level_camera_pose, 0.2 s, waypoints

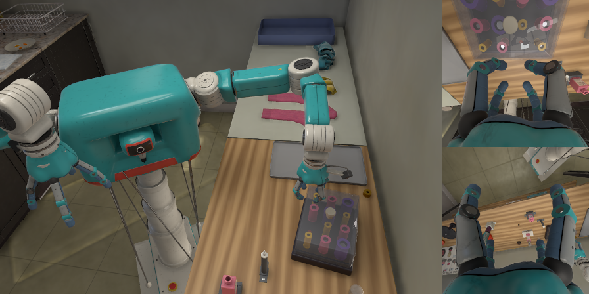R -344 483 435, 0 100 0, 95 0 32, 126, tips 0 -73 123, 72 0 123, 0 72 123, -72 0 123. L 202 758 635, 0 100 1, 39 1 -92, 43, tips 0 29 123, 27 0 123, 0 -28 123, -28 0 123. Base. Camera 969, -5 66 75, 100 8 0
R414621359500600500595500532126t500500500i500500500m500500500r500500500 L550689409500600501539501408043t500500500i500500500m500500500r500500500 B500500500

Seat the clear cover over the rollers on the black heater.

L543686410500600501539501408045i502500500m500498500r498500500
